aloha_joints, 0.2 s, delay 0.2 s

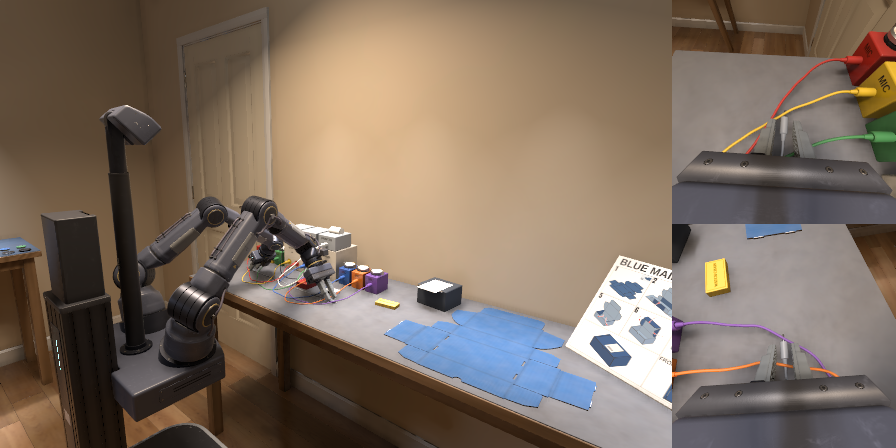R joints -20 49 -16 77 -48 76 123, 552 -279 23, -4 -64 -77, -100 6 0, 21. L joints -38 63 -41 70 -30 72 113, 580 216 23, 4 72 -69, 100 -5 0, 24. Torso joints 371. Base. Camera -435 -1155 560, 74 64 -20, 65 -76 1
[-0.667, 1.103, -0.717, 1.219, -0.529, 1.252, 1.967, 0.21, -0.344, 0.857, -0.286, 1.347, -0.843, 1.323, 2.147, 0.19, 0.371, 0.000, 0.000, 0.000]

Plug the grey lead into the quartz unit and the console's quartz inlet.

[-0.664, 1.106, -0.714, 1.228, -0.528, 1.236, 1.972, 0.21, -0.339, 0.864, -0.288, 1.353, -0.845, 1.309, 2.154, 0.19, 0.371, 0.000, 0.000, 0.000]
